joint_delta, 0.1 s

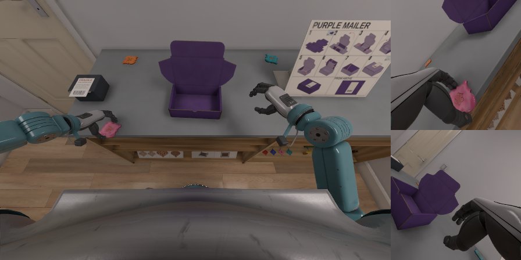R joints -3 26 7 136 43 -49 -10, 469 -225 897, 52 24 -82, 74 34 57, 41, tips 15 19 124, 21 75 126, 4 75 125. L joints 58 87 -84 118 40 -27 44, 420 380 774, 1 -1 -100, -97 26 -1, 73, tips 15 -4 124, 21 -91 125, 4 -92 125. Torso joints 247. Base. Head 0 63. Camera 155 0 1281, 45 0 -89, 0 -100 0

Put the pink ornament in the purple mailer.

R500500500500499500500500t500500500i500500500m500500500 L481522493520417530572504t500502500i500498500m500498500 B500500500
